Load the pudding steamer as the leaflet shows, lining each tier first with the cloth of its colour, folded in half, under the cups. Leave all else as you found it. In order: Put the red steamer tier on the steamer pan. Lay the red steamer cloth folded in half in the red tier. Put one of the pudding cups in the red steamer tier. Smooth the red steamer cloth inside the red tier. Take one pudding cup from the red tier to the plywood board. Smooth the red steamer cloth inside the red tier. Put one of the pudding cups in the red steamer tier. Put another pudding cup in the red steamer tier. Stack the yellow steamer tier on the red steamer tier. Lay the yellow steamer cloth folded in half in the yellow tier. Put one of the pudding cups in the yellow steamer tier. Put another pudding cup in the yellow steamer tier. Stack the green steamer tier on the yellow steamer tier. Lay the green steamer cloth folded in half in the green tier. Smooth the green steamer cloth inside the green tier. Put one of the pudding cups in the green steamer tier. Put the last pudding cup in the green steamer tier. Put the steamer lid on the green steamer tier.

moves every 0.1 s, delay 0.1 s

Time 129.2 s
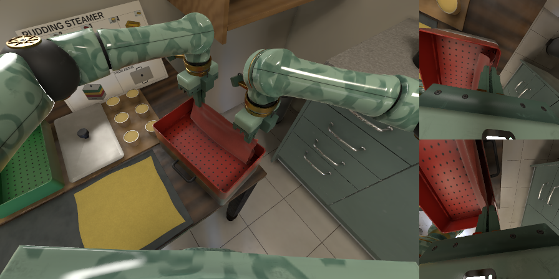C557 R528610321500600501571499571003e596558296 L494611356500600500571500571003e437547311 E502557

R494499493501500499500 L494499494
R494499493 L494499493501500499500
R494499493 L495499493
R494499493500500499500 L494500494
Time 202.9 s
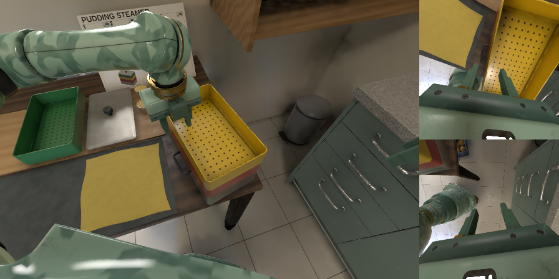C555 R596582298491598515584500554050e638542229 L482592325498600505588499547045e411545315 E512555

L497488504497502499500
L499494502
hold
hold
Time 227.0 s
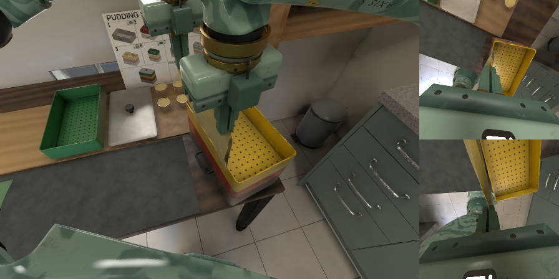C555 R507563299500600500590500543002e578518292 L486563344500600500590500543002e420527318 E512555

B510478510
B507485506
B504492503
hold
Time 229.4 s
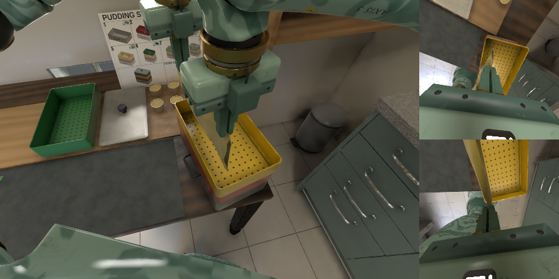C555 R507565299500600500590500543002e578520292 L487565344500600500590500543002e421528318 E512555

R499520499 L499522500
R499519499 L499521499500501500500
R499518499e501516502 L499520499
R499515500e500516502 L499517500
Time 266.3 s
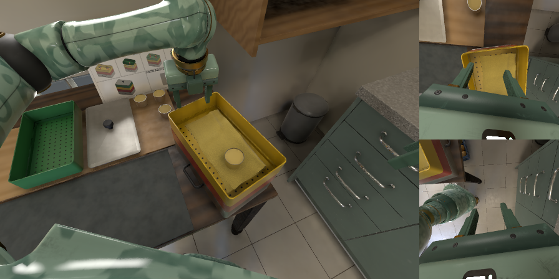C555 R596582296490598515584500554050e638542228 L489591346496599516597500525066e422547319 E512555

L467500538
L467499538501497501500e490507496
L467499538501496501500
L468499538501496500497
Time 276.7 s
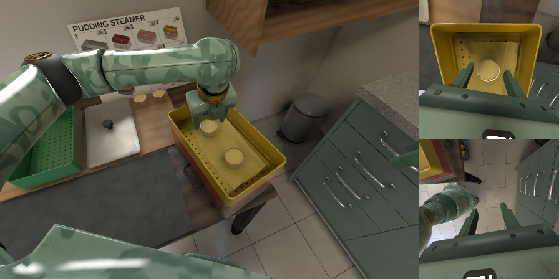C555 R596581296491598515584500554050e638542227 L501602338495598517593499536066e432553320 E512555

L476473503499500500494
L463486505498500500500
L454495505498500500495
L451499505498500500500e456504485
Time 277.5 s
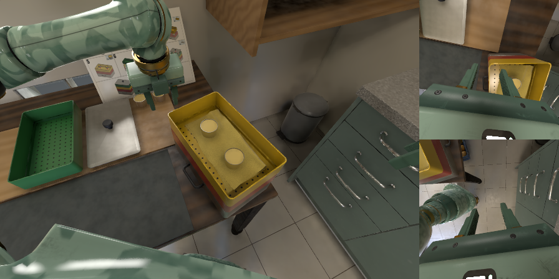C555 R596581296490598515584500554050e638542227 L469590342495599513593499536049e403547311 E512555

L451504506499500500495
L451508506498500500500
L452510506498500500495
L452512506499499499500
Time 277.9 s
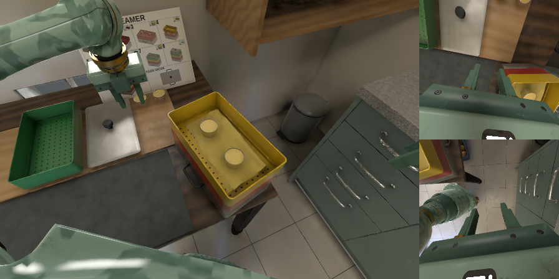C555 R596581296490598515584500554050e638542227 L447592345496599510593500536039e388547300 E512555

L452513505498499499495
L452513506
L453513506499500500495
L453513506498499500500
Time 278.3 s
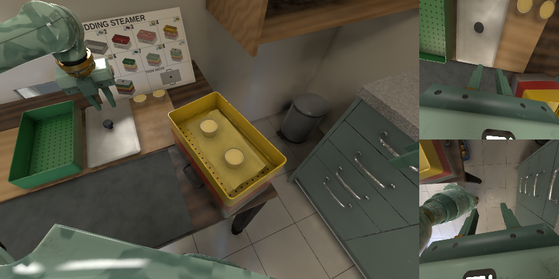C555 R596581296490598515584500554050e638542227 L425598348498600508593499536029e379547288 E512555

L453513506498499499495
L452513506
L453514506499500500495
L457517506498500500500
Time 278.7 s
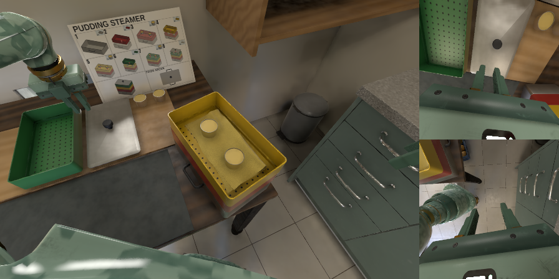C555 R596581296490598515584500554050e638542227 L404604350499600505593499537019e374546281 E512555

L462522505
L472527504
L482528503
L490525502
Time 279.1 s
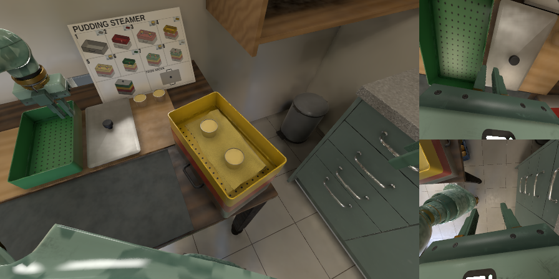C555 R596581296491598515584500554050e638542227 L387614353499600503593500537014e374548280 E512555

L495519501500499500500
L499511501
L500503500
hold
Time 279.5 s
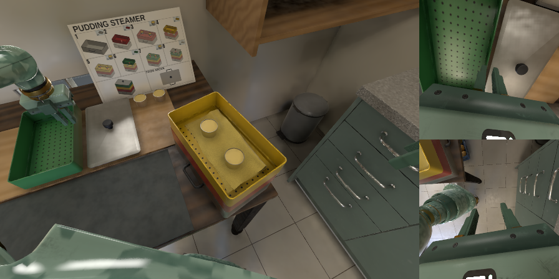C555 R596581296491598515584500554050e638542227 L384623353499600503593500538014e375551281 E512555

hold
L498504499
L497508498
L498513498
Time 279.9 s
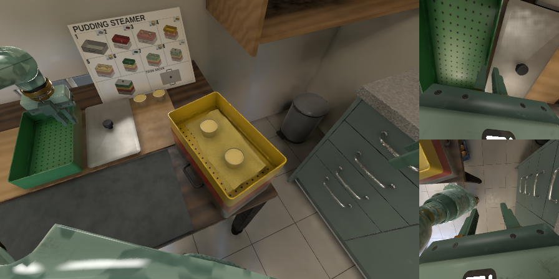C555 R596581296491598515584500554050e638542228 L383624353499600503593500538014e375551281 E512555

L498517499
L499519500
L500519500
L500517499
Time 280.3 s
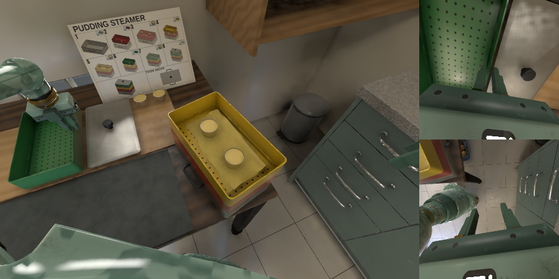C555 R596581296491598515584500554050e638542227 L383631353499600503593500538014e376554282 E512555

L500515499
L500511500
L500507500
L500504500
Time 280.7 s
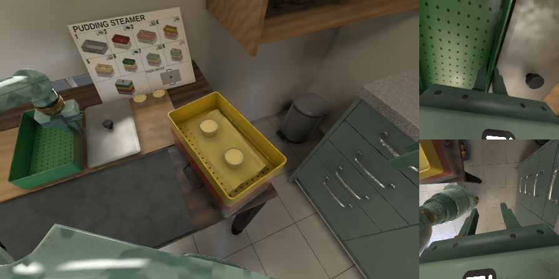C555 R596581296491598515584500554050e638542227 L383638353499600503593500538014e377557283 E512555

hold
hold
L500499500500500500494
hold
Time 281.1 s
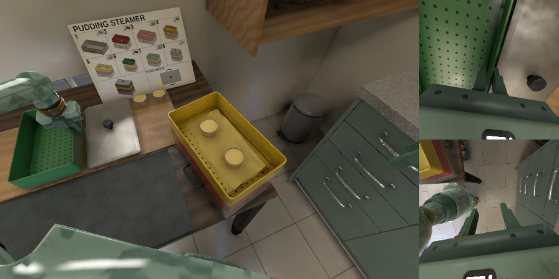C555 R596581296491598515584500554050e638542227 L383639353499600503593500538014e378558283 E512555

hold
L501499499501500500494
hold
L499499500500500500500
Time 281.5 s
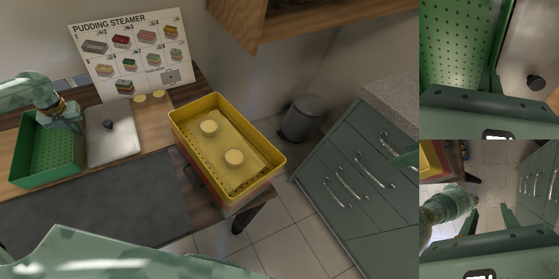C555 R596581296491598515584500554050e638542227 L383639353499600503593500538003e378558283 E512555

L499499500
hold
hold
L500493500
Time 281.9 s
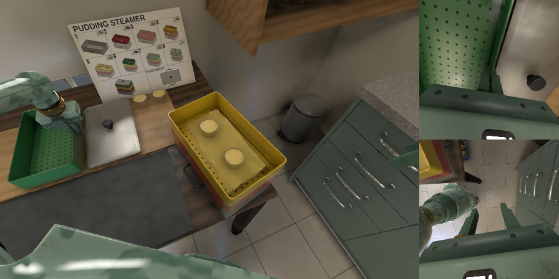C555 R596581296491598515584500554050e638542227 L383639353499600503593500538003e378558283 E512555

L500487500
L499483499
L499482498
L501481498
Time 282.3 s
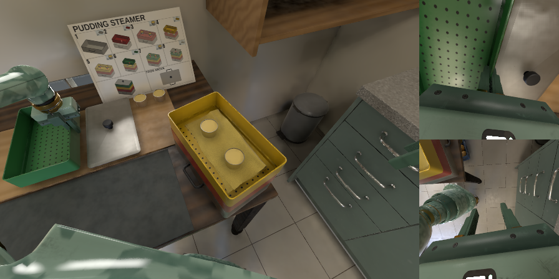C555 R596581296491598515584500554050e638542227 L383634353499600503593499538003e376556282 E512555

L502479496
L503472494
L504466492
L506463491
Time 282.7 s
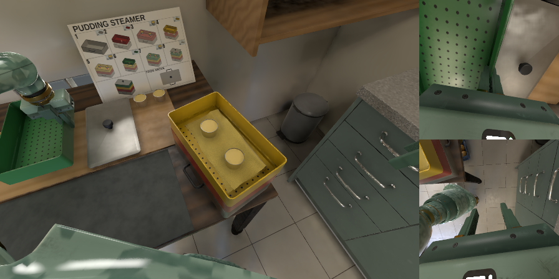C555 R596581296491598515584500554050e638542227 L384623351499600504593499538003e374551279 E512555

L508464491
L511467491
L516470490499500501500
L522474489500499501500
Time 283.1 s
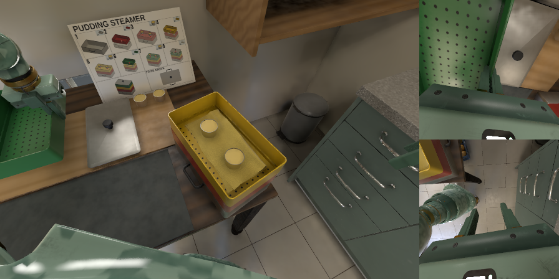C555 R596581296491598515584500554050e638542227 L388608347499600504592499538003e371545275 E512555

L526478488500499501500
L529481487499499501500
L531482487499499501500
L533482488499499500500
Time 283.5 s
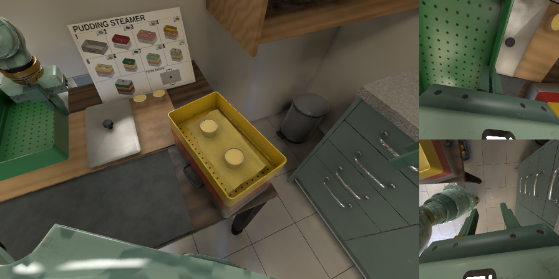C555 R596581296491598515584500554050e638542227 L400599342498600503591500541003e370542274 E512555

L533482487499498500500
L532482487
L532482488500499501500
L533484488500499501500
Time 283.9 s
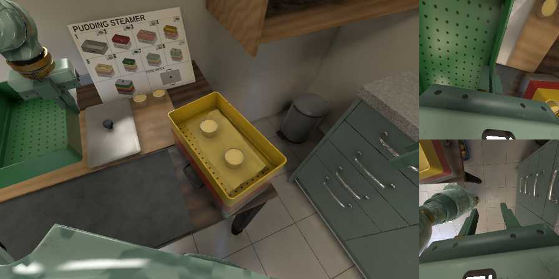C555 R596581296491598515584500554050e638542227 L414591336498600503590501543003e371542276 E512555

L534485489499499501500
L534488492499499501500
L535491494500499500500
L537494496500499500500
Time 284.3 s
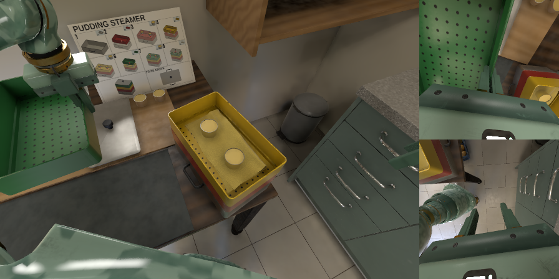C555 R596581296491598515584500554050e638542227 L429586332497600503589501546003e375544283 E512555

L538496498499499501500
L538497500499499500500
L538498501500499500500
L538499500500499500500
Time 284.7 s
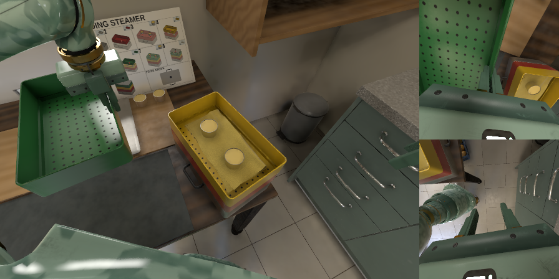C555 R596581296491598515584500554050e638542227 L446585332498600502588501548003e383545295 E512555

L538499500500499501500
L538498501500499501500
L538498501500499500500
L537499500500499500500
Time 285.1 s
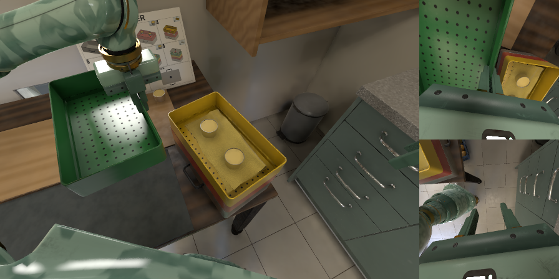C555 R596581296491598515584500554050e638542227 L463584332497600502587501550003e396544306 E512555

L537499500500499500500e530492518
L538499500500498500500
L538498500
L537498501500499501500
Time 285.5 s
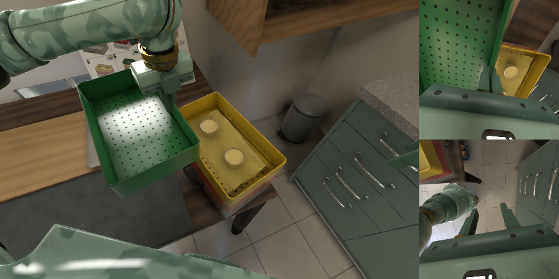C555 R596582296491598515584500554050e638542228 L480585333497600502585501552003e409542315 E512555

L538498501499499500500
L538498500499499500500e535489510
L537499500500498500500
L537499501
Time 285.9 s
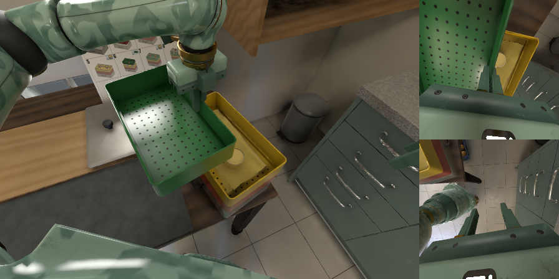C555 R596581296491598515584500554050e638542227 L497584333497600502584501554003e425539320 E512555

L538499501500499500500
L538500502
L537502503
L533503504e535505498
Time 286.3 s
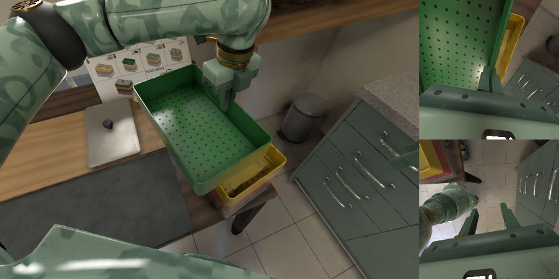C555 R596581296491598515584500554050e638542227 L514585334497600502583501556003e442537322 E512555

L528504504e531507497
L522503503
L515502501
L507500501
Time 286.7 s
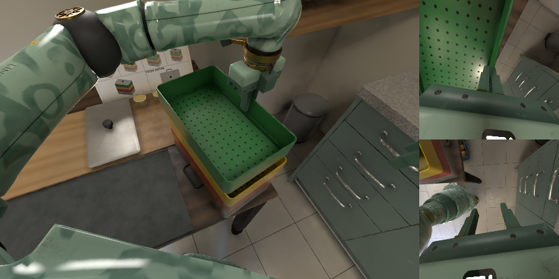C555 R596581296491598515584500554050e638542227 L526587335497600502583501555003e455539321 E512555

hold
hold
L499499499499499501500
hold
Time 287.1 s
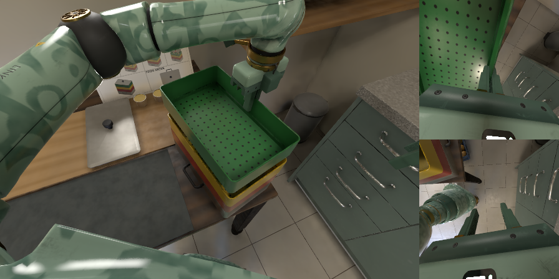C555 R596581296491598515584500554050e638542227 L527587336498600502583501556003e457540320 E512555

L500499499
L500500499
L500503499
L500505499
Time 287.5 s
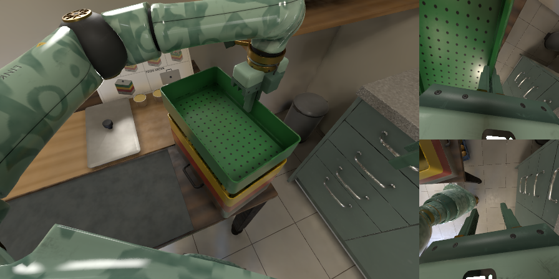C555 R596581296491598515584500554050e638542227 L527588336498600502583501556003e457540320 E512555

L500505499
L500505499500500500500
L500505499
L500505498
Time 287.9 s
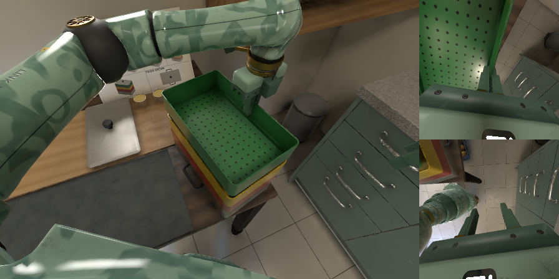C555 R596581296491598515584500554050e638542227 L527591335498600502583500556003e457542320 E512555

L500505499
L500505499
L499505499
L499505499
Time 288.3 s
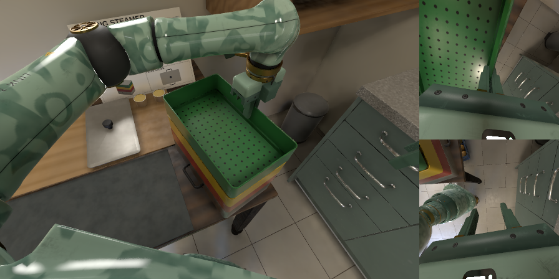C555 R596581296491598515584500554050e638542227 L528594335498600502583500556003e457544320 E512555

L499503499
L499502499
hold
hold
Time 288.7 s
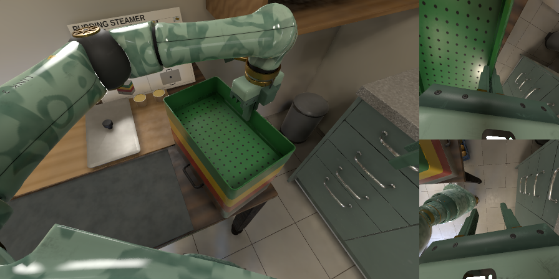C555 R596581296491598515584500554050e638542227 L527596335498600502583500556003e457545320 E512555

hold
L500499499
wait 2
L499500499
hold
L499501500500500500510
L499501500500500500509
hold
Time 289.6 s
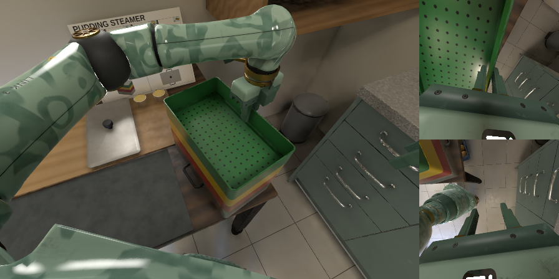C555 R596581296491598515584500554050e638542228 L527597335499600502583500556013e457546320 E512555

hold
L500499499500500501518
hold
hold
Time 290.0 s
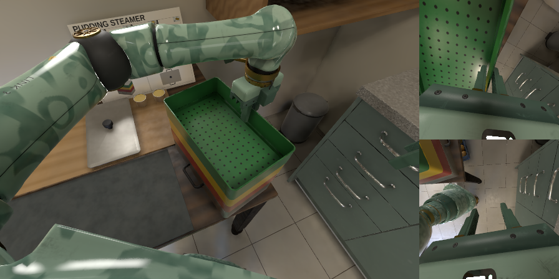C555 R596581296491598515584500554050e638542227 L527596335498600502583500556028e457545320 E512555

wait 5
L499500499
hold
hold
hold
R493495502499499499500 L499491500
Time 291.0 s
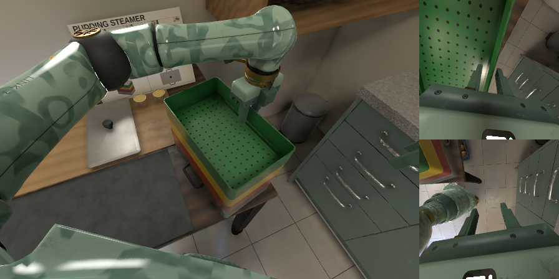C555 R596581296491598515584500554050e638542227 L527597335498600502583501556030e457545320 E512555

R485490504 L499480500
R477486506498498499500 L499469500
R471483508498498499500 L499463500500500500503e500478500
R467485509498498498500 L494468503500499500500
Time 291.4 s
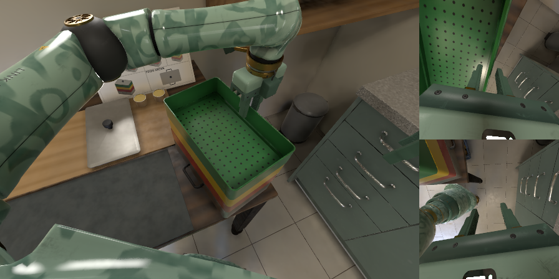C555 R590578298491599513583500556050e636542235 L527589335498600502583500556030e457540320 E512555

R464490510498497498500 L487477505499498499503
R461494511498497498500 L481486508499498499500
R460497511497498498500 L478491511500498500503
R460498510497498499500 L476494512500497500500
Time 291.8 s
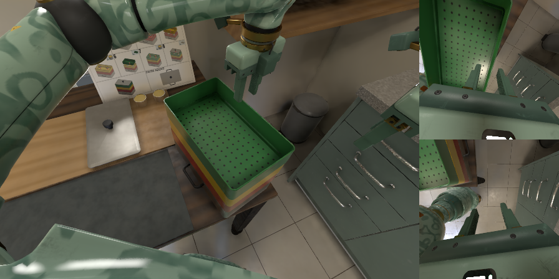C555 R574573302494599510581499559050e630539253 L522578338499600502581500558036e452533321 E512555

R460498511498497499500 L476494511499497500504
R460498511498497498500e473496536 L476493511499497500500
R460498511498497498500 L476493511500497500503
R460498511498497499500 L476494511500497500500e482501500
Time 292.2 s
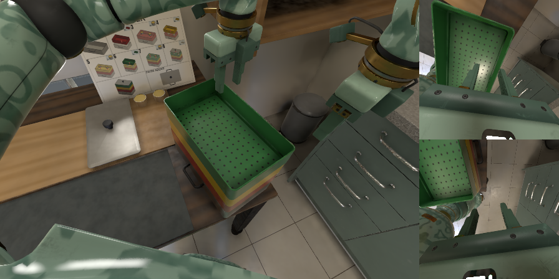C555 R556573307497600505579500562050e619536270 L512575343499600501579500562043e443531322 E512555

R461498510498498499500 L477494511499497500503
R465499509498498499500 L479495510
R469499508499498499500 L481495509500498500500
R476498507500498499500 L486496506
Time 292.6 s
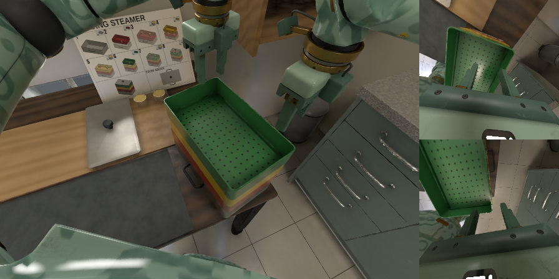C555 R540572312499600501576500565050e604532283 L501573348500600500576500565049e435531321 E512555

R483498505e484499509 L490497504500499500500
R492500502500500500500e491502505 L495498502
R498500500e499503501
hold
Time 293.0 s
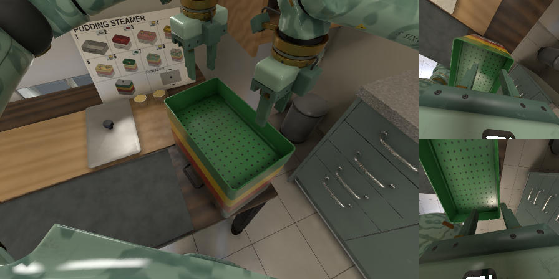C555 R532572315501600500575500566050e597531287 L497572350500600500575500566049e432531321 E512555

hold
hold
B499503506
B496509519
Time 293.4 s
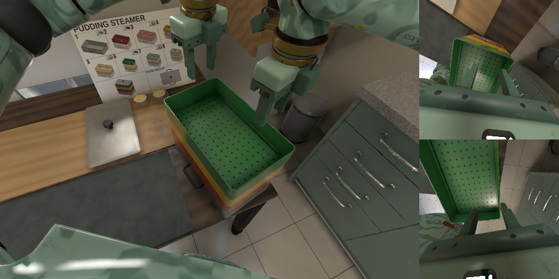C555 R532572315500600500575500566050e597532287 L497572350500600500575500566049e431531321 E512555

B494515532
B492521544
B489526555
B487529563
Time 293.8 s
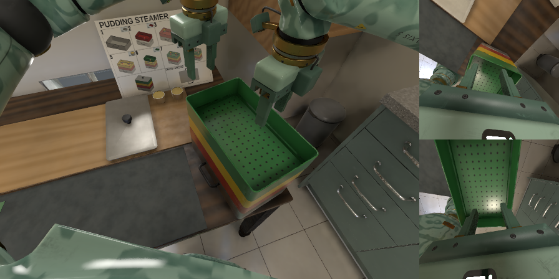C555 R532572315500600500575500566050e596532287 L497572350500600500575500566049e431531321 E512555

B486532568
B485534572
B484534573
B485533571
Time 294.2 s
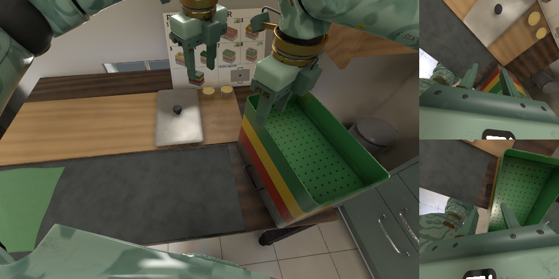C555 R532572315500600500575500566050e597532287 L497572350500600500575500566049e431531321 E512555

B486531567
B488528560
B490524550
B492518539
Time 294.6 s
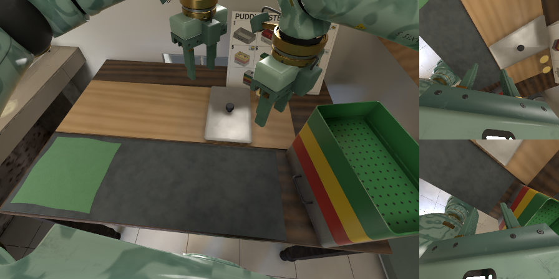C555 R532572315500600500575500566050e597532287 L497572350500600500575500566049e432531321 E512555

B495512526
B498507513
B501504508
B503507515
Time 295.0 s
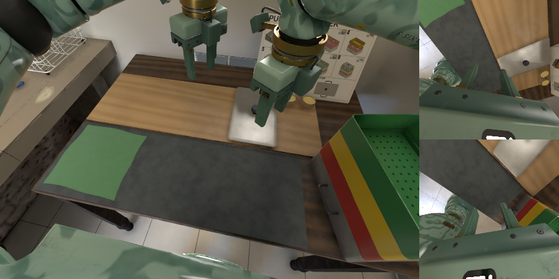C555 R532572315500600500575500566050e597532287 L497572350500600500575500566049e432531321 E512555

B506513527
B508519540
B510524551
B512528560
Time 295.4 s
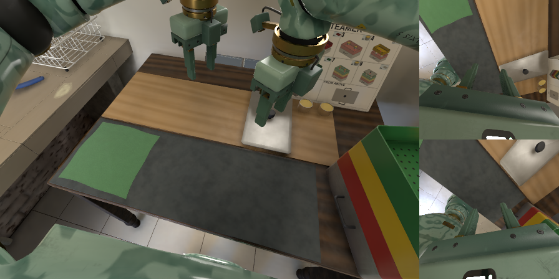C555 R532572315500600500575500566050e596532287 L497572350500600500575500566049e431531321 E512555

B513532567
B513534571
B513535573
B513535572
